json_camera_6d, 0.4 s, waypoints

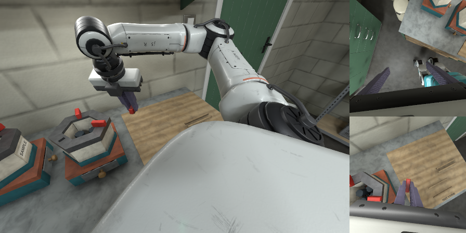R -158 -36 498, 2 47 88, 100 4 -5, 13. L -391 223 -108, 0 75 66, 47 -58 66, 128. Base. Head -62 41. Camera 1352, 0 -75 -66
{"right": {"position": [-0.158, -0.036, 0.498], "rotation": [0.056, -0.879, 0.473, 0.998, 0.038, -0.048], "gripper": 0.013}, "left": {"position": [-0.391, 0.223, -0.108], "rotation": [-0.883, -0.310, 0.351, 0.469, -0.583, 0.664], "gripper": 0.128}, "base": [0.000, 0.000, 0.000], "head": [-1.083, 0.721]}

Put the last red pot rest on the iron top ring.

{"right": {"position": [-0.298, -0.010, 0.418], "rotation": [0.317, -0.841, 0.438, 0.942, 0.224, -0.250], "gripper": 0.000}, "left": {"position": [-0.390, 0.223, -0.108], "rotation": [-0.883, -0.310, 0.352, 0.469, -0.584, 0.663], "gripper": 0.128}, "base": [0.000, 0.000, 0.000], "head": [-1.082, 0.721]}
